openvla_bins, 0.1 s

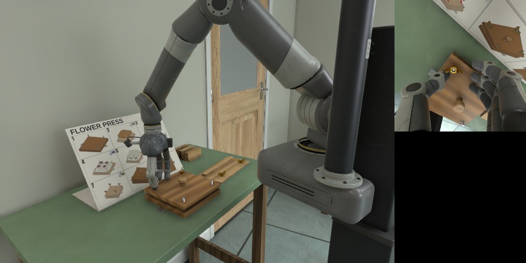R -146 170 926, 3 96 27, 8 -27 96, 45, tips 0 -35 176, 30 33 178, 0 34 178, -30 33 178. Base. Camera 1279, -3 -96 -27

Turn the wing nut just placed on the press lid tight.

120 128 130 128 128 128 76 128 128 128 128 128 128 128 128 128 128 128 128 128 128 128
